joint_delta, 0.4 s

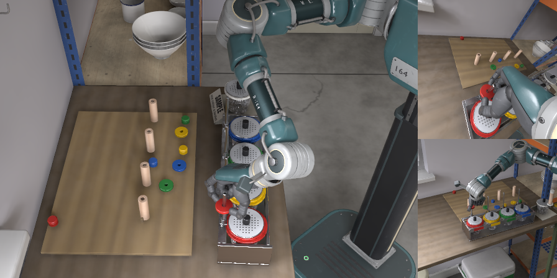R joints 95 20 -111 92 68 -98 163, 586 -78 143, 26 5 -96, 10 -99 -3, 19, tips 17 23 107, 17 70 108, 6 43 67, -10 41 60, -21 41 54. Torso joints 774. Base. Camera 1025 391 1047, -44 -52 -73, -77 64 1

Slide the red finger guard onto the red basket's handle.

R456489487478467523514497t500501499i501496499m500500500r500500500l501499501 B500500500
